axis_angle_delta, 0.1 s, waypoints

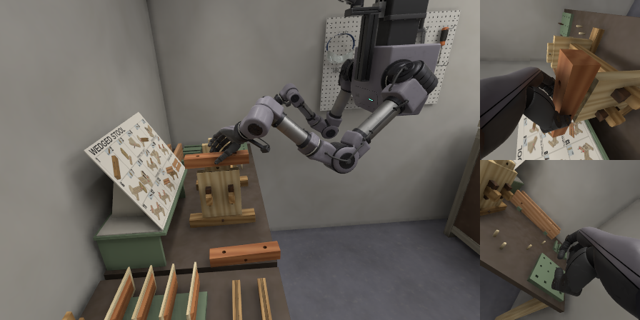R 484 -338 1031, 29 -15 -94, 96 3 29, 8, tips 15 30 108, 22 63 110, 5 43 74, -11 40 66, -27 38 59. L 701 259 1072, 72 4 -69, -5 100 0, 38, tips 15 -20 124, 23 -73 125, 5 -73 125, -13 -70 121, -32 -67 109. Base. Camera 631 1069 1416, -1 -91 -40, -100 3 -5

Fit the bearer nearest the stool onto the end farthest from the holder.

right position: 0.0 0.0 0.0; gripper: 0.8; thumb: 0.0 -0.1 0.0; index: 0.0 0.0 0.0; middle: 0.0 0.0 0.0; ring: 0.0 0.0 0.0; little: 0.0 0.0 -0.1
left position: 0.0 0.0 -0.7; gripper: 2.4; thumb: 0.3 -3.2 -1.0; index: -0.1 1.9 -0.5; middle: 0.0 1.0 -0.3; ring: 0.0 0.3 -0.1; little: 0.0 0.0 0.0
base: 0.0 0.0 0.0
